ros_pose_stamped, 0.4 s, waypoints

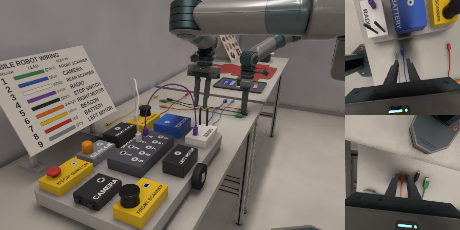R 518 -173 14, 0 0 -100, -31 95 0, 28. L 576 153 121, -3 17 -99, 98 18 0, 28. Base. Camera -22 1100 542, 57 -72 -39, -78 -62 0
right_pose: {position: {x: 0.5179, y: -0.1729, z: 0.0140}, orientation: {x: 0.158, y: -0.988, z: 0.001, w: 0.001}}
right_gripper: {position: 0.0279}
left_pose: {position: {x: 0.5759, y: 0.1528, z: 0.1212}, orientation: {x: -0.639, y: -0.764, z: -0.054, w: 0.067}}
left_gripper: {position: 0.0279}
base: {forward: 0.0000, left: 0.0000, turn_left: 0.000}

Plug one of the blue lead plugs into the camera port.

right_pose: {position: {x: 0.5175, y: -0.1729, z: 0.0141}, orientation: {x: 0.157, y: -0.988, z: 0.001, w: 0.001}}
right_gripper: {position: 0.0000}
left_pose: {position: {x: 0.5759, y: 0.1528, z: 0.1213}, orientation: {x: -0.639, y: -0.764, z: -0.054, w: 0.067}}
